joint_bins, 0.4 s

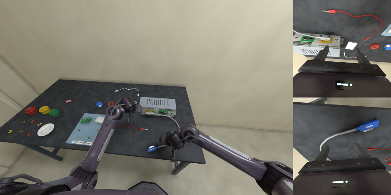R joints 33 40 -65 109 -59 -58 118, 424 -97 84, 37 6 -93, -14 99 1, 85. L joints 12 7 -12 104 -34 -84 48, 563 139 191, 48 -1 -88, 0 100 0, 85. Torso joints 850. Base. Camera 136 8 764, 70 7 -71, 10 -99 0

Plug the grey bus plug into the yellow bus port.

143 148 135 170 66 141 193 198 128 128 128 128 128 128 128 197 128 128 128 128
